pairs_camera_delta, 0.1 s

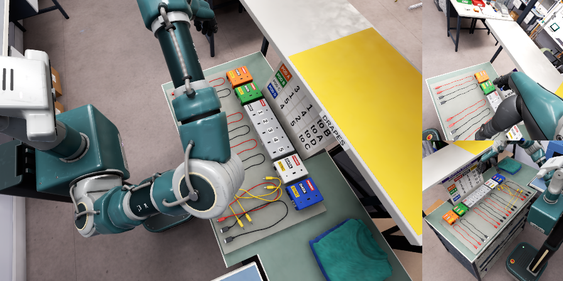R -60 -252 496, -12 38 92, 56 -73 38, 96, tips 15 -12 123, 21 106 124, 4 106 125, -13 107 122, -28 104 102. Base. Camera 1723, -5 -38 -92

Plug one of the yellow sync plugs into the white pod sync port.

position x=+85 y=+41 z=+34 rotation rx=+2.9 ry=-1.9 rz=-9.1 thumb thumb_x=+0 thumb_y=+0 thumb_z=+0 | base forward=+0 left=+0 turn_left=+0.0
